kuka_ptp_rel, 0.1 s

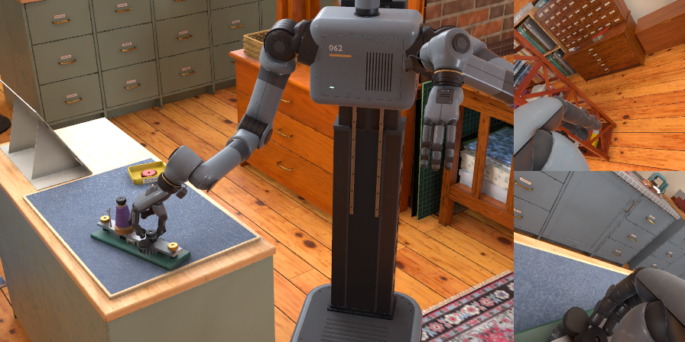R joints -3 18 8 98 -16 -82 67, 474 -502 81, -1 0 -100, 30 -95 0, 27, tips 14 25 124, 25 69 125, 6 69 124, -14 43 56. L joints 41 64 -19 130 57 -98 54, 555 214 430, 0 1 -100, -100 1 0, 96, tips 17 13 122, 29 -106 123, 6 -107 125, -18 -107 121. Torso joints 723. Base. Camera 1976 253 1094, -85 -26 -45, -27 96 -3

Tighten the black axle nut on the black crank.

R: PTP_REL {A1 -2.76, A2 2.88, A3 0.25, A4 1.88, A5 6.90, A6 5.30, A7 -8.90}
R: GRIP(27.8)
R: SET_ring({ring_x 0.0, ring_y -0.1, ring_z 1.2})
